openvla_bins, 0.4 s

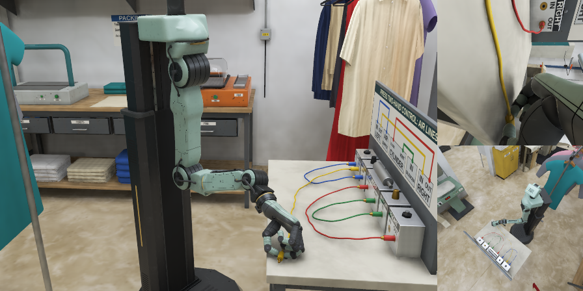R 180 326 1162, -24 84 -49, 94 9 -32, 4, tips 22 39 129, 24 71 131, 8 52 89, -13 49 80. Base. Camera 707, -2 -94 -34

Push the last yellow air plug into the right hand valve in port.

128 127 127 128 128 128 0 129 136 125 129 122 125 128 128 123 128 128 124 128 128 128
